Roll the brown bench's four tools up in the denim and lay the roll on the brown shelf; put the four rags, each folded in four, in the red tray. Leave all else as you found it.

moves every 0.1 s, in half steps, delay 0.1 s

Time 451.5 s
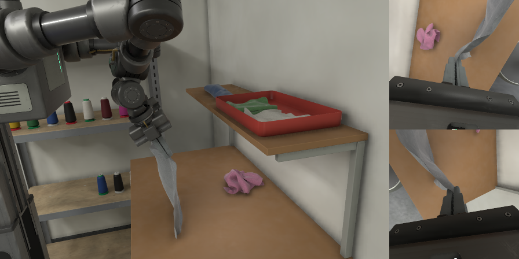C517 R474580442539590519589458515002e481484390 L462580496550586492416546471002e451500553

hold
hold
L500500502
hold
hold
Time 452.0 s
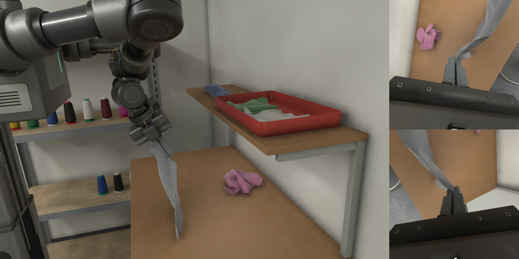C517 R474580442539590519589458515002e481484390 L462580496550586492416546471002e451500553

hold
hold
hold
hold
hold
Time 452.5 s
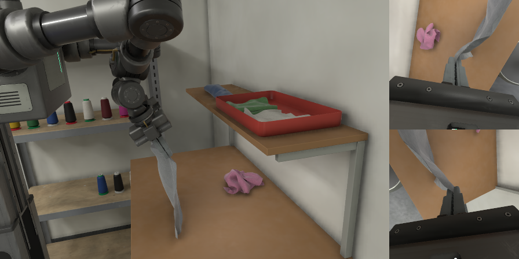C517 R474580442539590519589458515002e481484390 L462580496550586492416546471002e451500553

hold
hold
hold
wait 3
L498500500
R498500498 L496502500e500496494
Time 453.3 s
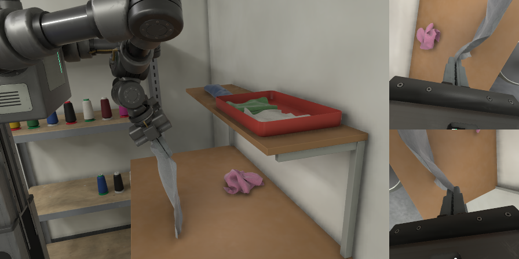C517 R474580442539590519589458515002e481484390 L462580496550586492416546471002e451500553

R494502498 L494506500e505488492
R492502495 L492508501e503486490
R490502493 L490510501e503492490
R490504493 L488514501e503496488
R492502495500502500500 L488512501e501490484
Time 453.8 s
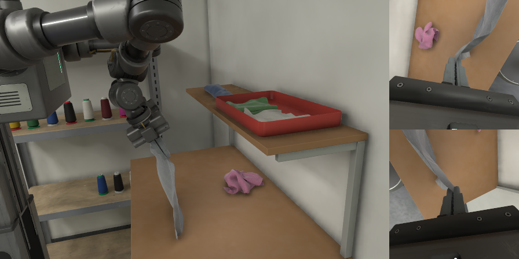C517 R473581441539590519589458515002e481485390 L460583497550586492416546471002e451498551

R492502495 L492510501e503488486
R494502496 L494506502e505490490
Le498490494
hold
L500500500
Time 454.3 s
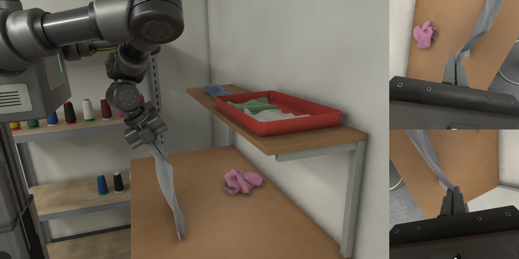C517 R471581440539590518589458515002e481485392 L459584497550586492416546471002e452496548

L500500500
hold
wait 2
R508508503 L508510503502500500500e500498500
R518518505498500502500 L518520505504502500500e502494500
R528530506 L530528506504502500500
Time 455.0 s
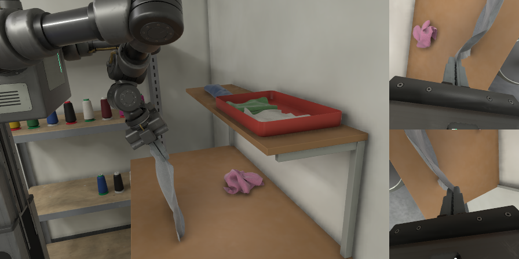C517 R472582441539590518590458515002e482486391 L460586497550586493416546472002e452495548

R536536507498498500500 L538532507504500502500
R543536509 L541534509
R545534510 L541534509502500502500e489542533
R543534509 L539532511502502502500
R541534509498500500500 L539532509502502502500
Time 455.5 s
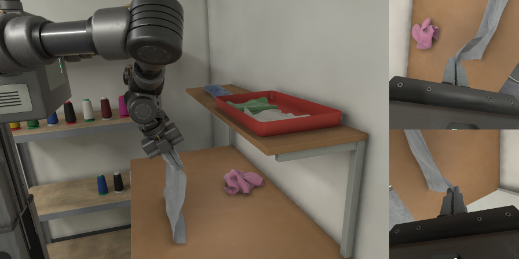C517 R483591443539591517590458516002e481495385 L470594499548588495415545474002e451501553

R541536509 L539534509502500502500
R541536509 L539534509502500502500
R541538509500500498500e500522504 L537536509504500502500
R537540509e499522510 L537538509504502504500
R537538509498500500500e499528510 L536538507
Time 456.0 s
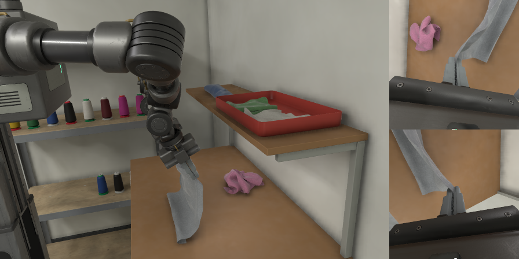C517 R494601445539591516589458517002e481503383 L480604501545589497413543475002e449509557

R536540507498502500500e499530510 L533538509502500502500
R537540509 L533538509502500502500
R535542509498500498500 L534540507504500504500
R536542507 L534540507
R534544507 L532542506504500502500
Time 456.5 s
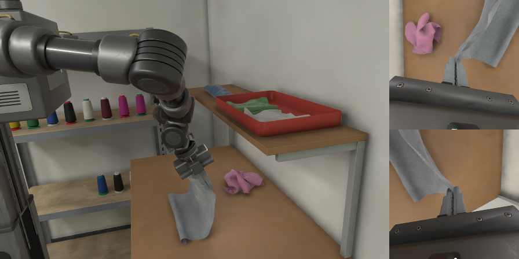C517 R503612447540591514589458517002e481510387 L489614503542591500412541476002e448515555

R530544506498500500500 L532542506
R528544506 L528542506504502500500
R522536506 L520534506
R516526505 L512524503502500500500
R506512500 L506512502
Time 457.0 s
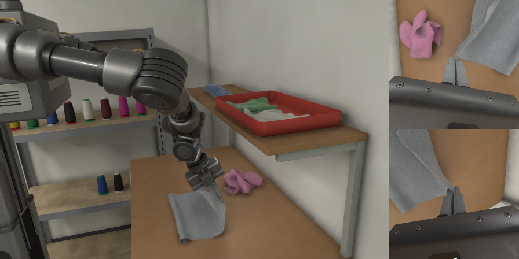C517 R511623449540591513589458518002e480518392 L496625505541591502411541478002e448523550

hold
hold
hold
hold
hold
hold
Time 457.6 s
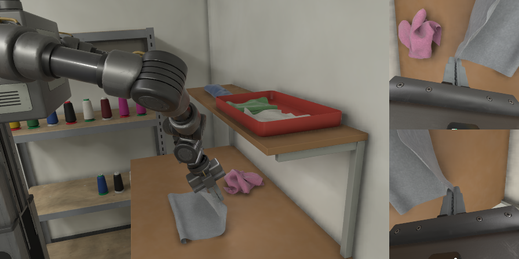C517 R511624449540591513589458518002e480519392 L497626505541591502411541478002e448524549

R494488498 L494488500e504486502
R486474495 L488476501500500498500e505478508
R479460490e505468488 L480462500498500498500
R473454490 L472454500498500498500
R469450490500500502500 L468450498498500498500
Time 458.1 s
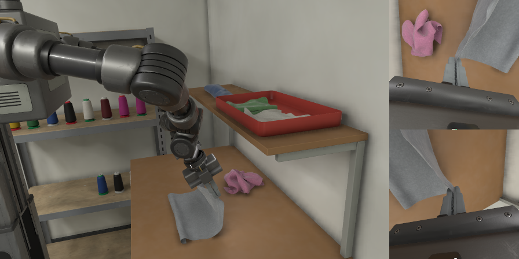C517 R508618447540591513589458518002e480516390 L494620505542591501412541477002e448520551

R467452489 L466454497498500498500
R467452489500500502500 L468456496498498500500
R467454489500500504500 L468458494498500500500
R465456491500500504500 L464458493496500502500
R460456493500500506500e501464492 L460458493496500504500e503468510
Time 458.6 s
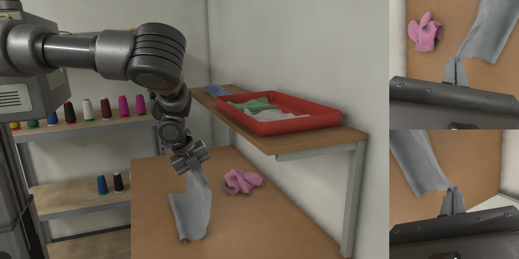C517 R500607445539591513590459518002e481507385 L486609504543590500412542476002e448513557

R456458493500500506500e500462494 L459460491496500506500e506466506
R457458491500500506500e502462496 L459460491496502506500
R455462489499500508500 L457464491497502508500
R455462489499500510500 L455464490497502508500
R453462490499500510500 L455466489495500510500
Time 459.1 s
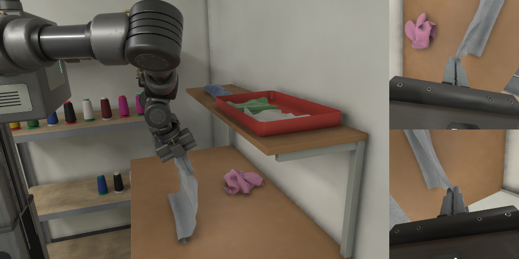C517 R488595442533593513592465518002e481498383 L474598502539592496410537475002e449505559

R451464490499498512500 L453464490495500512500
R451466490499498514500 L451468490495502512500
R449466490499500516500 L449468488495504514500
R447470488497500516500 L449472488495504516500
R445472488497498518500e496466502 L447474488495504518500
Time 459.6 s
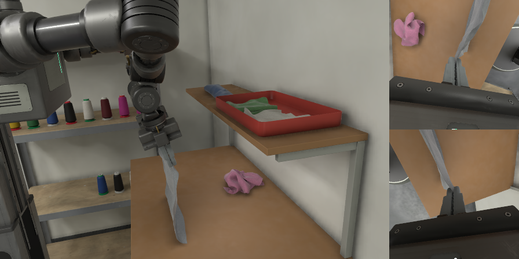C517 R475586439523597513595475519002e480490381 L462589499529595491407526475002e449499560

R443476490496498520500 L445476488494502520500e498474504
R443478490496498522500 L445480488494502520500
R453484490497498518500 L455484490495504518500
R467490491497498514500 L466492493495504514500
R484494497 L484494497
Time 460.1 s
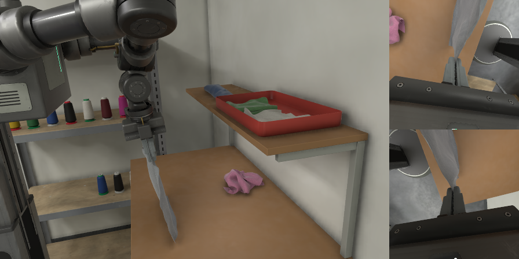C517 R461580436507599510597491521002e479483381 L448584496514598486403511477002e448494561

R494498500
hold
hold
hold
hold
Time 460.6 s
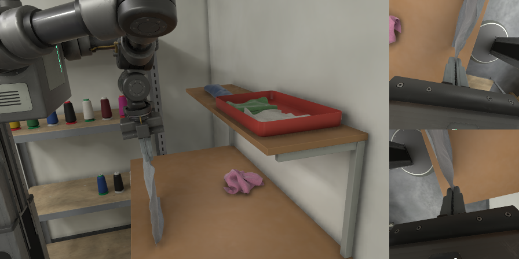C517 R460580436505599510597493521002e479483380 L447583496512598485403509477002e448493562

hold
hold
hold
hold
hold
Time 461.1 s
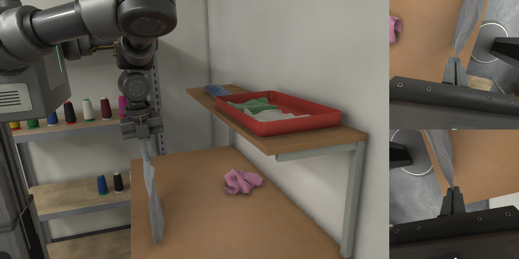C517 R460580436505599510597493521002e479483380 L447583496512598485403509477002e448493562

hold
hold
hold
hold
hold
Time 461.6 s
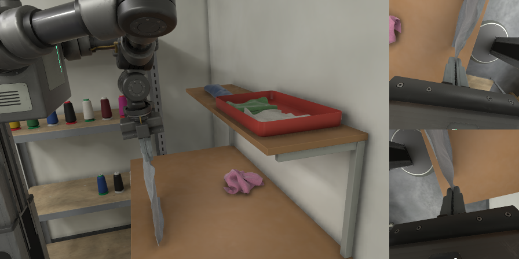C517 R460580436505599510597493521002e479483380 L447583496512598485403509477002e448493562

hold
hold
hold
hold
hold
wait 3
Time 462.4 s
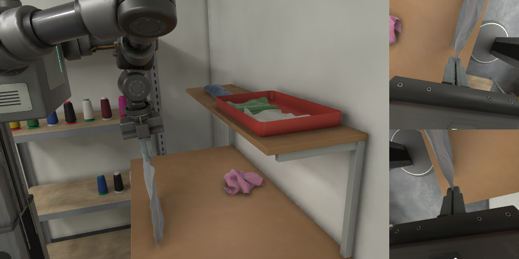C517 R460580436505599510597493521002e479483380 L447583496512598485403509477002e448493562

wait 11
R488500497500500506500 L486498497500500506500
R474500494497500512500 L472496494497502512500
R461498491497500516500 L459496491497502518500
R451498488496500520500 L451498490496504522500
R447498488496498522500 L447498488496504524500
R445500488494498522500 L447500488494504524500
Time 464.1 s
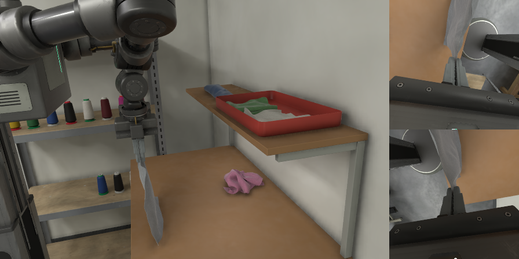C517 R453580434495600508598503521002e479483379 L440583494501599483402497479002e448494563

R445504488494498524500 L445504488494504524500
R445508488494498524500e502512502 L445506490496504524500
R449510490494498522500 L449510490496504522500
R451514490494498520500 L451514488496504520500
R457524491497498518500 L457522491497502518500e500528494
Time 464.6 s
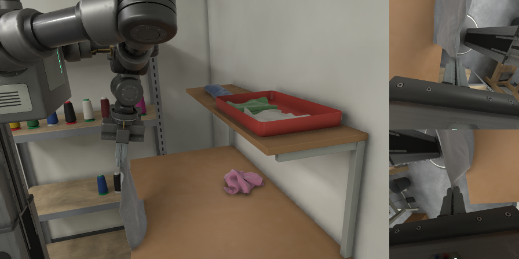C517 R439581431476597503595523522002e479486380 L426584491481596479404477483002e448500563

R463534491497498516500 L463530491499502516500
R478540494497500510500 L476538494501502510500
R492544497498500504500 L490542497
R502536500 L502536502502500500500
R504526502498500498500 L506526502502500498500
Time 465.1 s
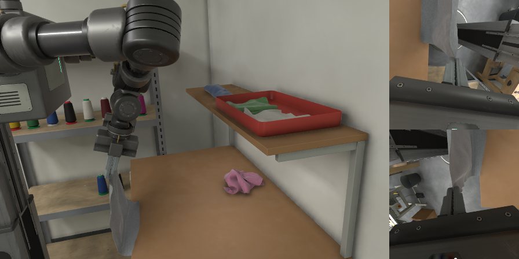C517 R431590430465594500591534522002e480497381 L418592489470593479407466485002e448508561

R502514502 L504512502
R502504500500500498500
hold
hold
hold
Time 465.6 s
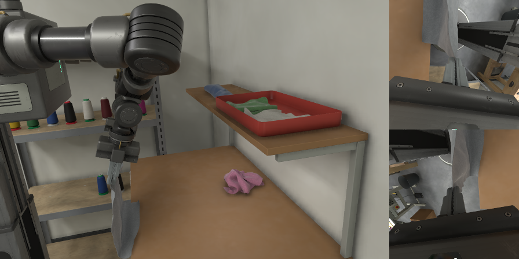C517 R432593430466594499592533522002e480500382 L419596490471593480407467484002e448511560

hold
hold
hold
R498500500
R502500500500500498500 L504502500500498498500
R516504503501500492500 L516504503503498492500
